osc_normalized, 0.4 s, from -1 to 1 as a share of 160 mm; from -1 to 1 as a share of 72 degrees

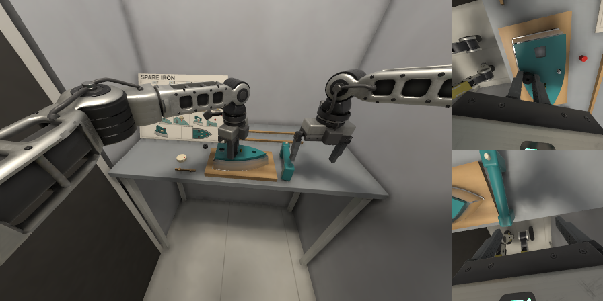R 499 -225 113, 0 0 -100, 3 -100 0, 110. L 537 21 82, 0 0 -100, 90 -43 0, 21. Base. Camera 126 8 413, 79 7 -61, 9 -100 0

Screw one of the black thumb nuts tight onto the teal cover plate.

[0.000, 0.000, 0.000, 0.000, 0.000, 0.000, -1.00, 0.002, 0.002, -0.001, 0.001, 0.003, -0.667, 0.71, 0.000, 0.000, 0.000]
